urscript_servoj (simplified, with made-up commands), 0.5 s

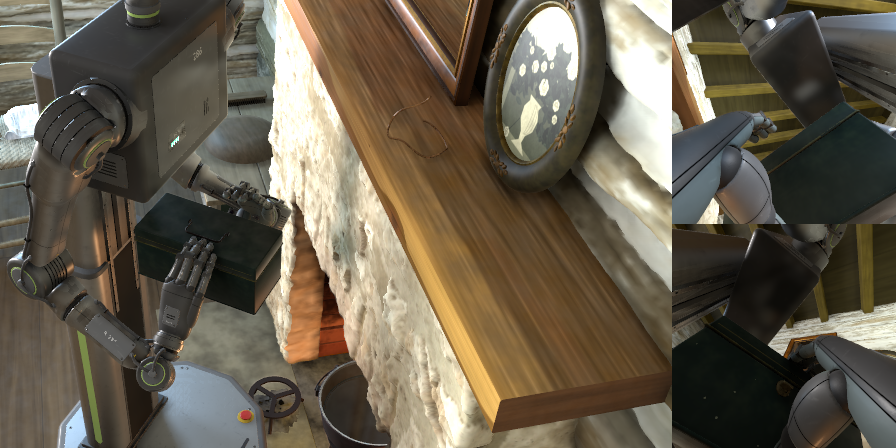R joints -27 -2 94 -56 109 78, 167 -73 1022, 0 100 2, 1 -2 100, 114, tips 18 -28 141, 26 126 146, 5 125 149, -14 125 145, -33 121 124. L joints -27 0 93 -55 109 77, 167 78 1017, 0 -100 0, 0 0 -100, 114, tips 18 36 134, 25 -146 133, 5 -147 134, -15 -147 130, -35 -143 106. Torso joints 932. Camera 917 -1396 2388, -25 74 -63, 93 37 7
right: servoj([-0.4733, -0.0401, 1.6359, -0.9778, 1.9069, 1.3550])
right: rq_move(0)
right: set_thumb([0.018, -0.028, 0.141])
right: set_index([0.026, 0.126, 0.146])
right: set_middle([0.005, 0.125, 0.149])
right: set_ring([-0.014, 0.125, 0.145])
right: set_little([-0.033, 0.121, 0.124])
left: servoj([-0.4631, -0.0039, 1.6252, -0.9608, 1.9092, 1.3410])
left: rq_move(0)
left: set_thumb([0.018, 0.036, 0.134])
left: set_index([0.025, -0.146, 0.133])
left: set_middle([0.005, -0.147, 0.134])
left: set_ring([-0.015, -0.147, 0.130])
left: set_little([-0.035, -0.143, 0.106])
set_torso([0.932])

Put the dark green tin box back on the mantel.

right: servoj([-0.4660, -0.0236, 1.6419, -0.9420, 1.8821, 1.3619])
right: set_thumb([0.014, -0.007, 0.146])
right: set_index([0.025, 0.103, 0.151])
right: set_middle([0.006, 0.109, 0.151])
right: set_ring([-0.014, 0.113, 0.147])
right: set_little([-0.033, 0.121, 0.123])
left: servoj([-0.4632, -0.0040, 1.6241, -0.9612, 1.9098, 1.3403])
left: set_thumb([0.018, 0.035, 0.133])
left: set_index([0.025, -0.147, 0.133])
left: set_ring([-0.015, -0.146, 0.131])
left: set_little([-0.034, -0.143, 0.106])
